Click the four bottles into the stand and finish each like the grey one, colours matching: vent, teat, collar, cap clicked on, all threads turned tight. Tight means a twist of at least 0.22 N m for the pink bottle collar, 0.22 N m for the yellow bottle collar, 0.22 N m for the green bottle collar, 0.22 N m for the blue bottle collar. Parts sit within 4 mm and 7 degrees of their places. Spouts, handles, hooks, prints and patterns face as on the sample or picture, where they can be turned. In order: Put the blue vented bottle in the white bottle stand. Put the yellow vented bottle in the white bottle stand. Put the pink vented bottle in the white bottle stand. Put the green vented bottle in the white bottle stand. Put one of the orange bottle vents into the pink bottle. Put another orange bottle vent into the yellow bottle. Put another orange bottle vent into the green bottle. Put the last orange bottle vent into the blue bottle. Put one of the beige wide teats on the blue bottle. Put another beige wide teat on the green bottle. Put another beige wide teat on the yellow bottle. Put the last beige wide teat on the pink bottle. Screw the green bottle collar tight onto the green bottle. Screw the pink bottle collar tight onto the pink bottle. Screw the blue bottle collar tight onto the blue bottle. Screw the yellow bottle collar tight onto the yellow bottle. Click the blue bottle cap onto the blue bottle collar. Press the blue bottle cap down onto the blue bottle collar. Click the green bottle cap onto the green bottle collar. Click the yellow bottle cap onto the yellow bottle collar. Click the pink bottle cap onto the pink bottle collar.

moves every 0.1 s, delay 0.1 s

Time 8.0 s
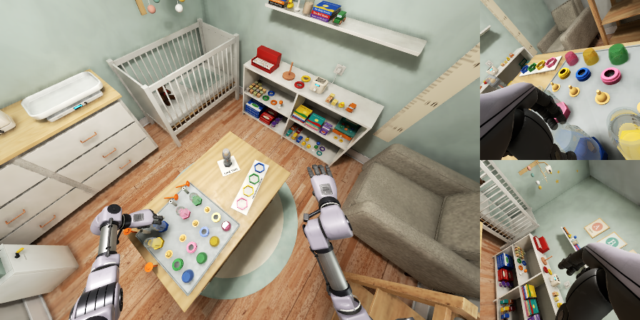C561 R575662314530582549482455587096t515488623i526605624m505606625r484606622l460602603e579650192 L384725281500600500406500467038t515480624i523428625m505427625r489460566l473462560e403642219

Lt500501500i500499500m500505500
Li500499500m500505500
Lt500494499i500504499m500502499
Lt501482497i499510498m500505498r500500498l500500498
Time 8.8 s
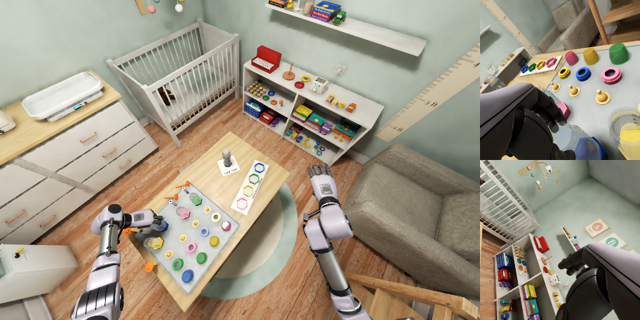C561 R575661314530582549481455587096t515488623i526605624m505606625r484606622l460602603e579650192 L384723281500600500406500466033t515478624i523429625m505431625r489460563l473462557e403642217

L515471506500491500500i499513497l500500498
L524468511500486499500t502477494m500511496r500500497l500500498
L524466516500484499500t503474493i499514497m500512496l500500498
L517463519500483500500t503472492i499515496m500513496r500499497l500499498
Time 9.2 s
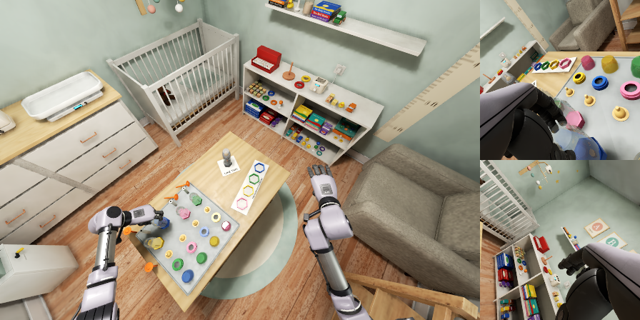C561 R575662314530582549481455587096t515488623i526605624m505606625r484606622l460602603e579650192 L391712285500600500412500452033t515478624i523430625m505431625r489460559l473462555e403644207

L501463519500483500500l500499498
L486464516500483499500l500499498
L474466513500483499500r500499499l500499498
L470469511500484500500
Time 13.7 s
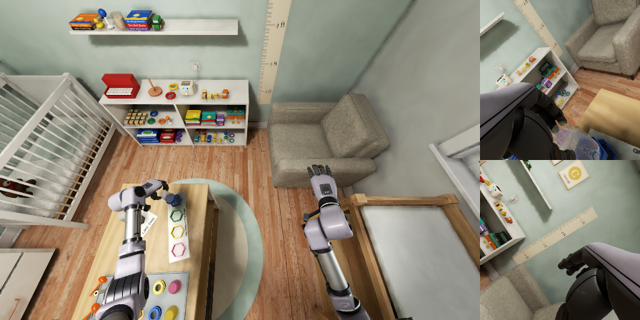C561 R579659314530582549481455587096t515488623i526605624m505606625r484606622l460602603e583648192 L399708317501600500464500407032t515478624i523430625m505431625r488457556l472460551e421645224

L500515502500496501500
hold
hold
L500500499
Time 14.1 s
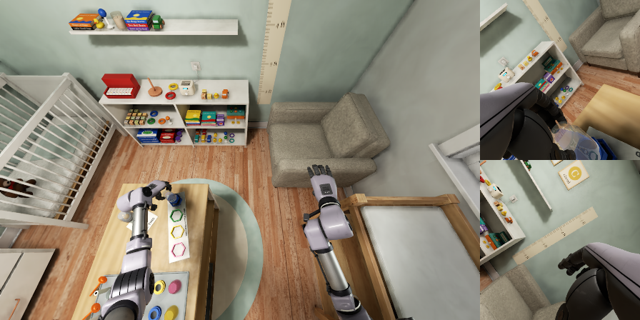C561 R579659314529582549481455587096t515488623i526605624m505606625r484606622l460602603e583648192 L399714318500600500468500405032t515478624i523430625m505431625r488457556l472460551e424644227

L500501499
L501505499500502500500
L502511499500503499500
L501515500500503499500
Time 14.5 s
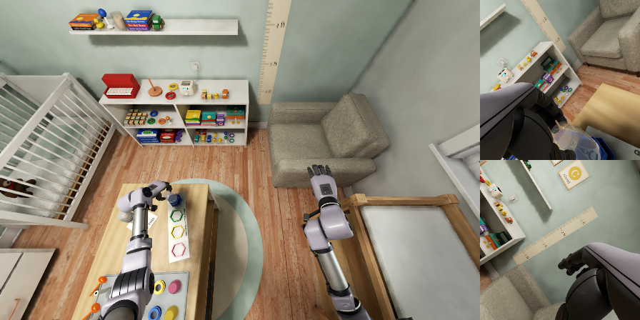C561 R579659314529582549481455587096t515488623i526605624m505606625r484606622l460602603e583648192 L399716318500600500466500406032t515478624i523430625m505431625r488457556l472460551e424644228

L500517500
L501514498
L502511496
L502510496
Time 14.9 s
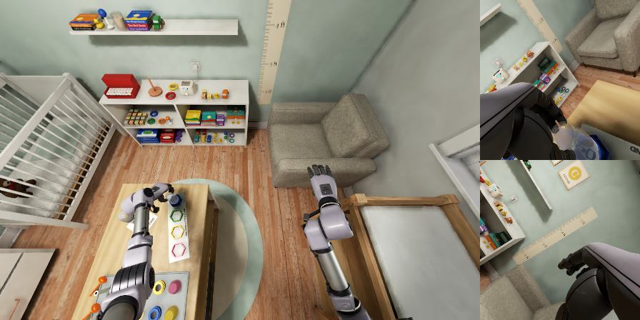C561 R579659314529582549481455587096t515488623i526605624m505606625r484606622l460602603e583648192 L400722317500600500464500407032t515478624i523430625m505431625r488457556l472460551e424643230

L502511495t504472491i499515496l500499500
L503514493
L504516492t503472491
L504516491
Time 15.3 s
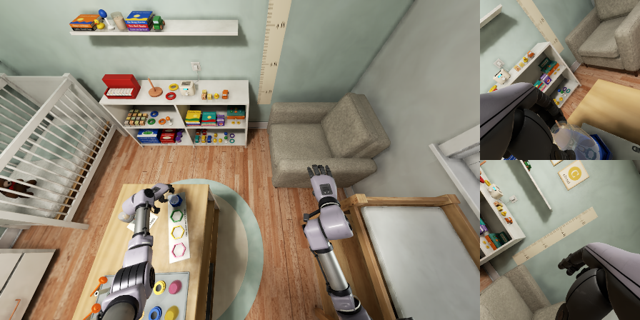C561 R578659314529582549481455587096t515488623i526605624m505606625r484606622l460602603e583648192 L399722318500600501465501406032t515478624i523431625m505432625r488457556l472459551e424643230

L505517490
L504517490
hold
L504517489
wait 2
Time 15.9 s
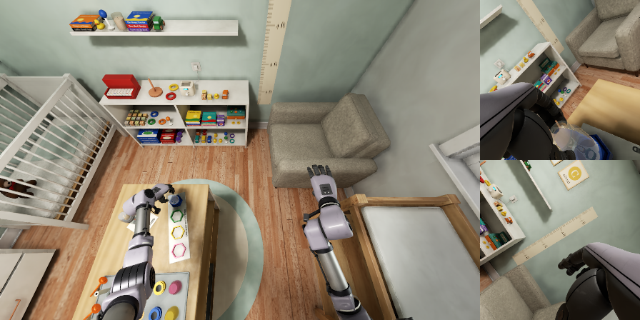C561 R578660314529582549481455587096t515488623i526605624m505606625r484606622l460602603e583648192 L400723318500600502465502406032t515478623i522431625m505432624r488457556l472459551e425643230

L502505496499500500500t501485497i499507498m500506498
L502507496498500500500t500501500i500501500m500501500
L501506497i500499500m500500499
L500501498498500499500m500499500
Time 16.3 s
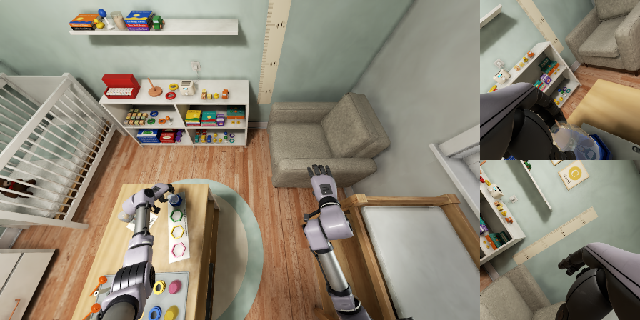C561 R579659314529582549481455587096t515488623i526605624m505606625r484606622l460602603e583648192 L400723318500600501465501406035t514481624i523429625m505431624r488457556l472459551e424643231

L500487498498502500500t501500500
L499475496499506500500t500501500i500499500
L496474483500512500500t500504500i500496500m500497500r500500501
L493480467500517500500t500507500i501492500m500491500r500502505l500502504
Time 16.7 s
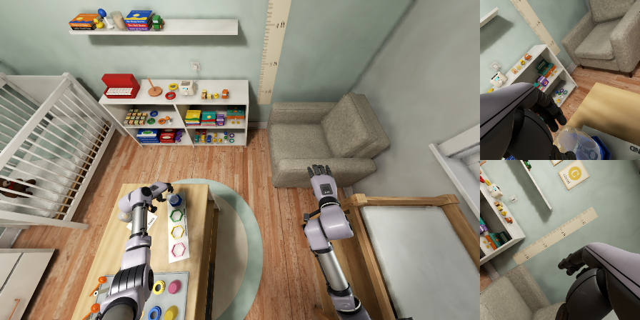C561 R579659314529582549481455587096t515488623i526605624m505606625r484606622l460602603e583648192 L399716316500600500459500409037t515481624i523428625m505430624r488457556l472459551e423643229

L492490457500519500500t500505501m500491501r500501505l500501504
L491497455500519499500r500501505l500501504
L492497461500516499500r500501505l500501504
L494495470499513499500r500501505l500501504
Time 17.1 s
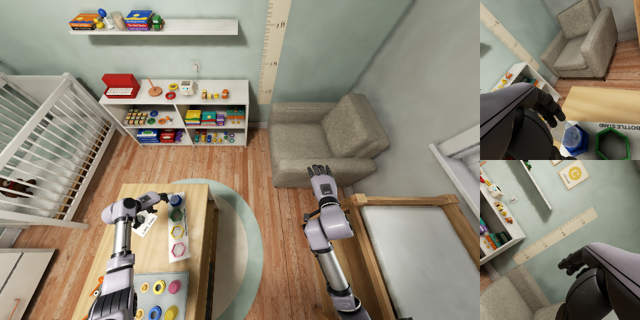C561 R579659314529582549481455587096t515488623i526605624m505606625r484606622l460602603e583648192 L396712299499600500437499423051t515487624i523420625m505420625r489459561l473461555e415645214

L497496483499508499500l500501503
Ll500501502
hold
hold
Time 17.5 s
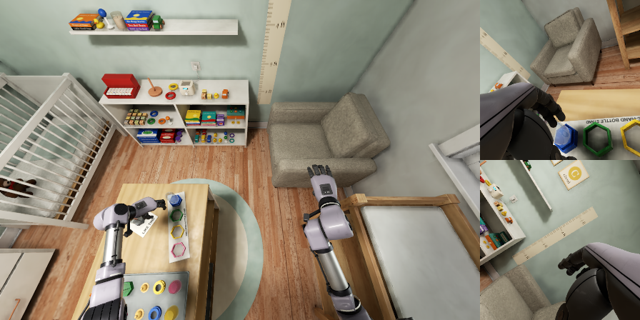C561 R579659314529582549481455587096t515488623i526605624m505606625r484606622l460602603e583648192 L395711293500600499429500429051t515487624i523420625m505420625r489460566l473462559e411644208

hold
B500500501
B496503507
B489509520
B481515535
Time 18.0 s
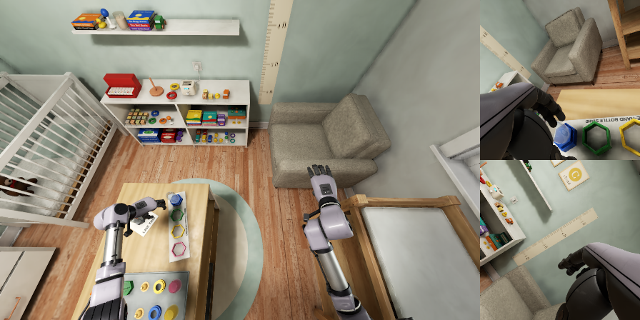C561 R578659314529582549480455587096t515488623i526605624m505606625r484606622l460602603e583648192 L394711292501600499430500429051t515487625i523420625m505420625r489460566l473463559e411644209

L498500498 B474520549
B468524559
B463526566
B459529573
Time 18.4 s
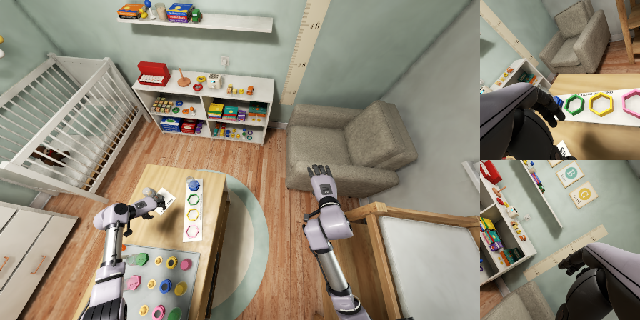C561 R572660311527582550476455586096t515488623i526605624m505606625r484606622l460602603e584649189 L390711280500600499434500425051t515487625i523420625m505420625r489460566l473463559e411644196

B458529575
B460529573
B462527570
B466524562
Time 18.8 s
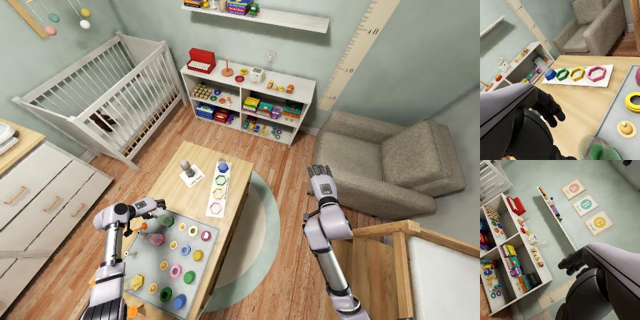C560 R571659316528582550478455587096t515488623i526605624m505606625r484606622l460602603e581648194 L388710287500600499433500426051t515487625i523420625m505420625r489460566l473463559e408643204

B471521553
B479516540
B486511527
hold
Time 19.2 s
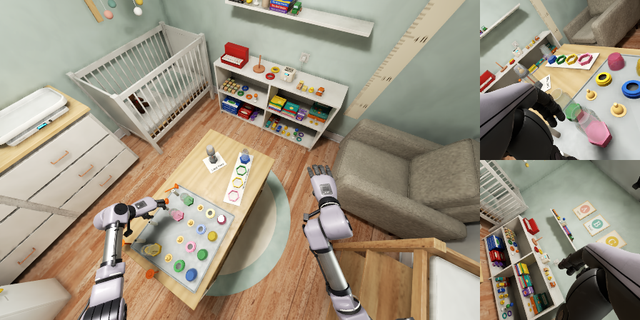C561 R580663310529582549480455587096t515488623i526605624m505606625r484606622l460602603e587652189 L397714286501600499431500428051t515487625i523420625m505420625r489460566l473463559e415647205

hold
hold
hold
hold
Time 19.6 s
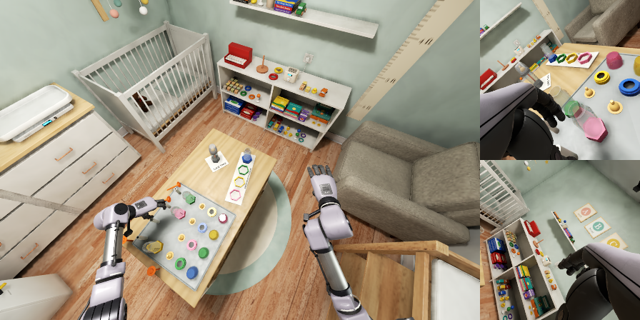C561 R581661311530582549481455587096t515488623i526605624m505606625r484606622l460602603e585650189 L397713291500600499429500429051t515487625i523420625m505420625r489460566l473463559e413646206

hold
L498500489500502500500
L495499478500505500500
L494500471500511500500
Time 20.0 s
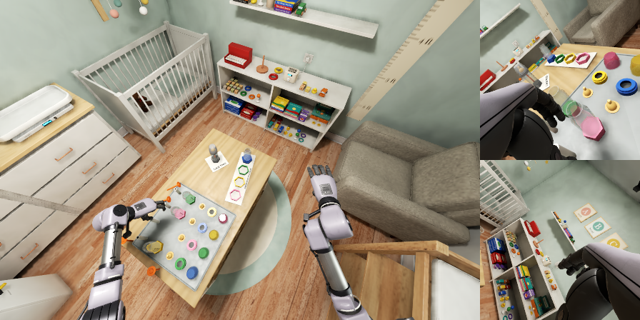C561 R581661311530582549481455587096t515488623i526605624m505606625r484606622l460602603e585650189 L397713288500600499428500431051t515487625i523420625m505420625r489460566l473463559e412646205

L494500472500516500500
L494500472500518500500
L493501471500519500500
L494502470500519499500
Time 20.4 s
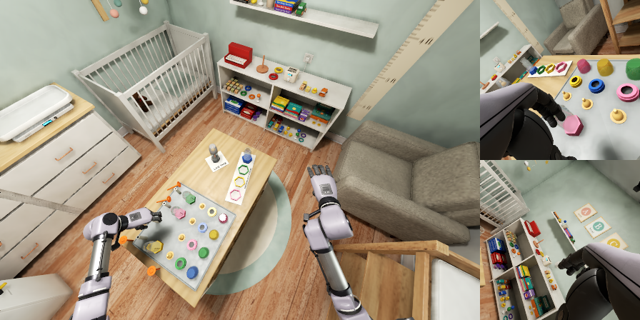C561 R581661311529582549481455587096t515488623i526605624m505606625r484606622l460602603e586650189 L394712276500600499414499449051t515487625i523420625m505420625r489460566l473463559e407643198

L494503470500519499500
L494503471500518500500
L493503472500518500500
L494505472500518500500
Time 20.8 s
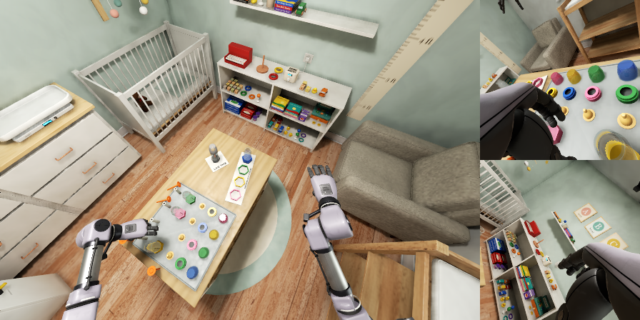C561 R581661311530582549481455587096t515488623i526605624m505606625r484606622l460602603e586650189 L391714262500600500403500478051t515487625i523420625m505420625r489460566l473463559e402640193

L494507473500518500500
L496508479499515500500
L497509486499511500500
L499506493500507500500
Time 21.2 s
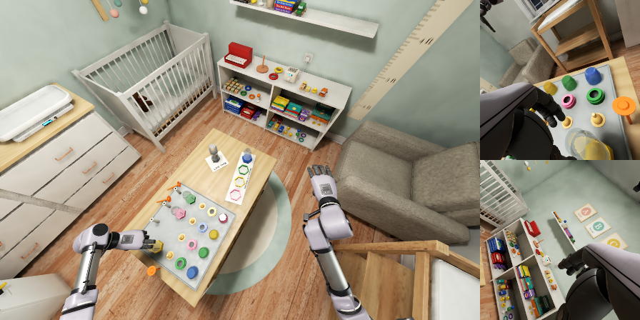C561 R581661311530582549481455587096t515488623i526605624m505606625r484606622l460602603e585650189 L389717252500600500400500500051t515487625i523420625m505420625r489460566l473463559e402640192

hold
hold
L500500500
L500501500t500498500i500501500m500502500
L500508500t500495500i500505500m500505500
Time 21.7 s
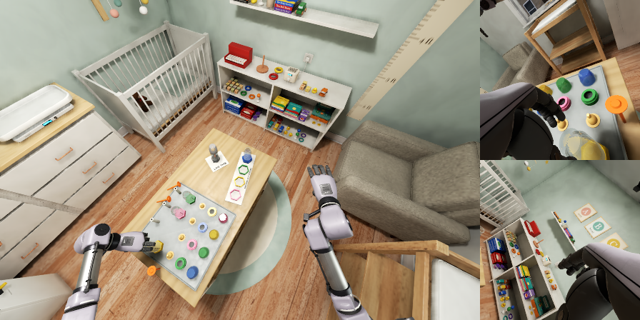C561 R581661311530582549481455587096t515488623i526605624m505606625r484606622l460602603e585650189 L389718252500600500400500502051t515487625i523420625m505420625r489460566l473463559e403641192

L501514501499499500500m500505500
L501516501t500495500i500505500m500505500
L500513501t500496500i500504500m500505500
L500508500t500496500i500504500m500505500
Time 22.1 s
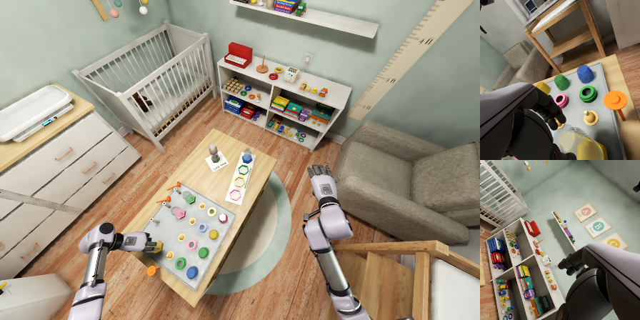C561 R581661311530582549481455587096t515488623i526605624m505606625r484606622l460602603e585650189 L389724252500600499400500501039t515481625i523426625m505427625r489460566l473463559e405642196

L501504500t500496500i500504500m500505500
Lt501500500i500504500m500502500
Lt501494499i500501500m500502499
Lt502483496i500506498m500507497r500500498l500500498
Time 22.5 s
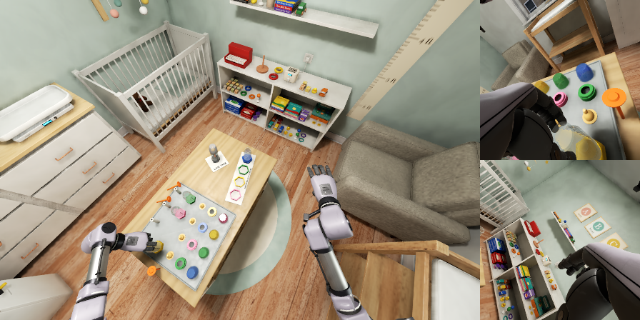C561 R581661311530582549481455587096t515488623i526605624m505606625r484606622l460602603e585650189 L389725252500600499400500502036t515480625i523429625m505430625r489460566l473463559e406643197

Lt502472492i499511497m500512496r500500497
Lt502471491i499513497m500513495l500500497
Li499514497m500514495r500500497
Lr500500497l500500498
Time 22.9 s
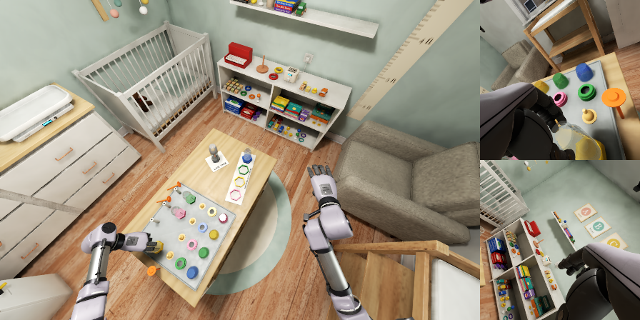C561 R581661311530582549481455587096t515488623i526605624m505606625r484606622l460602603e585650189 L389725252500600499400500502032t514477624i523429625m505430625r489460562l473463557e406643197

Ll500500498
L500494500r500500497l500500498
L501482501
L507471506r500499497l500499498
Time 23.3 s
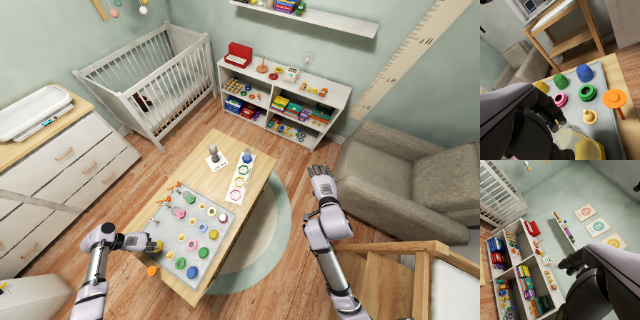C561 R581661311530582549481455587096t515488623i526605624m505606625r484606622l460602603e585650189 L389723252500600499400500501032t514477624i523429625m505430625r489460559l473463554e406643196

L516465514
L524466521
L529470525r500499499l500499498
L532474527
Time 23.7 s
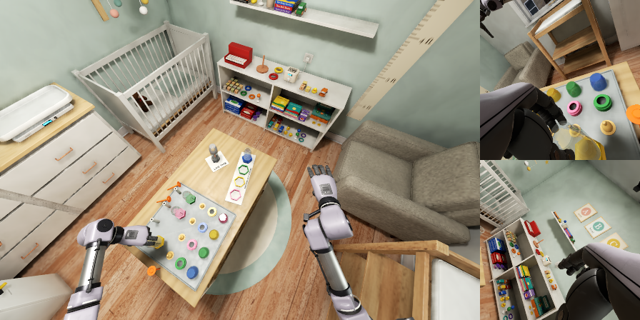C561 R581661311530582549481455587096t515488623i526605624m505606625r484606622l460602603e585650189 L397709258499600499400499502032t514477624i523429625m505430625r488459557l473462553e404641192

L534476529
L533478529
L534478529
L529480525
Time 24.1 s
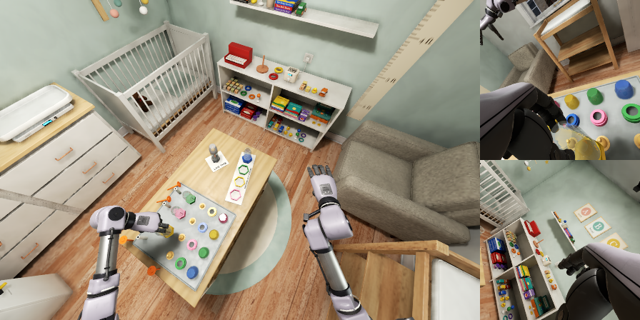C561 R581661311530582549481455587096t515488623i526605624m505606625r484606622l460602603e585650189 L413697272500600499400500501032t514477624i523429625m505430625r488458556l472461551e414647201

L523482519
L515488512
L506495505
hold
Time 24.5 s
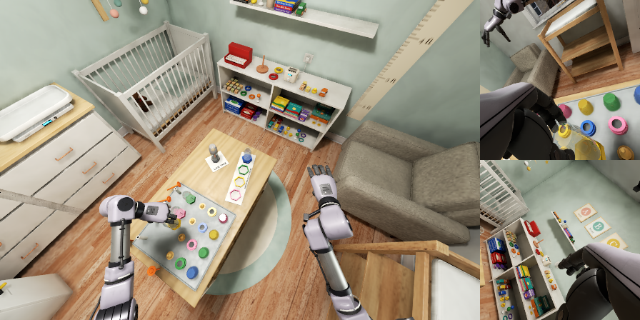C561 R581661311530582549481455587096t515488623i526605624m505606625r484606622l460602603e585650189 L420692278500600499400500502032t514477624i523429625m505430625r488458556l472461551e419649206

hold
hold
B501499496
B501496487
B502492473
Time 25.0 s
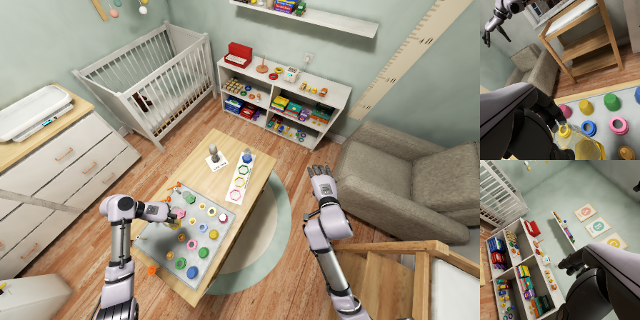C561 R582661311530582548482455587096t515488623i526605624m505606625r484606622l460602603e586650188 L420692279500600499400500502032t514477624i523429625m505430625r488458556l472461551e420649208

B503488459
B504485446
B505482436
B505480430
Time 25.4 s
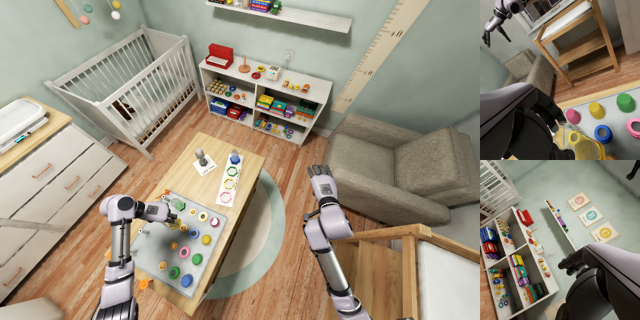C561 R583661309530582548483455588096t515488623i526605624m505606625r484606622l460602603e585649187 L420691279500600499400500504032t514477624i523429625m505430625r488458556l472461551e418648207

B505479426
B505479424
B505480428
B505481433
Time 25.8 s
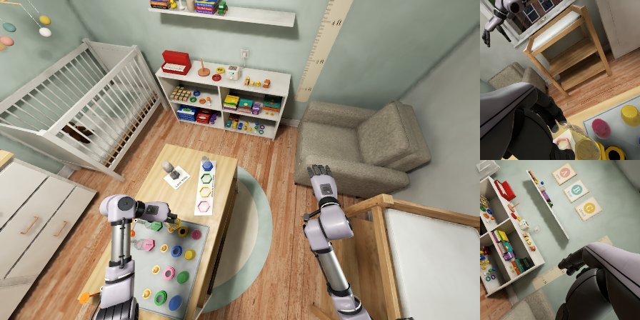C561 R586655307531582548484455588096t515488623i526605624m505606625r484606622l460602603e586644185 L423686279500600499400500505032t514477624i523429625m505430625r488458556l472461551e420643208

B504484443
Lt504473492r500499499l500499500 B504487452
B503490465
B502494481
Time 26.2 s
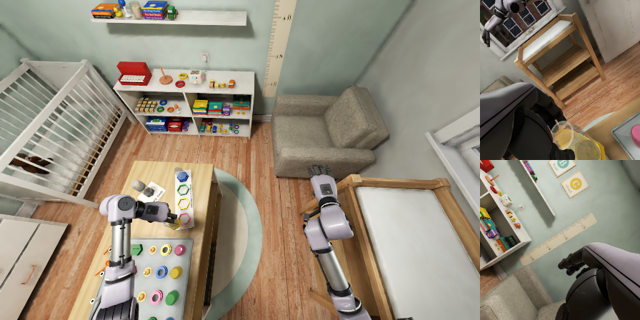C561 R580664312531582548484455588096t515488623i526605624m505606625r484606622l460602603e581653190 L418695283500600499400500504032t514477624i523429625m505430625r488458556l472461551e415652211

hold
hold
hold
hold
